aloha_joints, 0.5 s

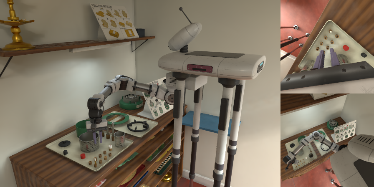R joints -27 106 -96 88 -74 85 -28, 418 533 994, 0 0 -100, 61 79 0, 20. Torso joints 664. Base. Camera -401 1225 1613, 57 -76 -31, -80 -59 -2
[-0.479, 1.844, -1.670, 1.534, -1.291, 1.487, -0.494, 0.18, 0.664, 0.000, 0.000, 0.000]

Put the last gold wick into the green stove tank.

[-0.646, 1.738, -1.756, 1.356, -1.367, 1.425, -0.510, 0.18, 0.664, 0.000, 0.000, 0.000]
